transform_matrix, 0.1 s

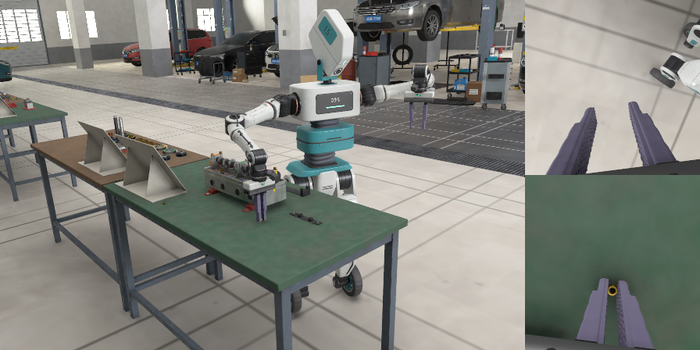R 470 -524 14, 1 0 -100, 27 -96 1, 12. L 345 335 272, 0 0 -100, -72 -70 0, 44. Base. Camera 2135 -1108 763, -90 32 -30, 35 93 -5
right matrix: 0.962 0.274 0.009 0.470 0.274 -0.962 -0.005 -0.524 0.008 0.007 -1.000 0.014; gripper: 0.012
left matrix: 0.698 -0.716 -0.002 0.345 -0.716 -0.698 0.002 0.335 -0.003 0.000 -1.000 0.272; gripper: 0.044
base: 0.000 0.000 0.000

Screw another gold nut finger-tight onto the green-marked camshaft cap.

right matrix: 0.961 0.275 0.009 0.470 0.275 -0.961 -0.004 -0.524 0.007 0.006 -1.000 0.014; gripper: 0.000
left matrix: 0.698 -0.716 -0.002 0.345 -0.716 -0.698 0.002 0.335 -0.003 0.001 -1.000 0.272
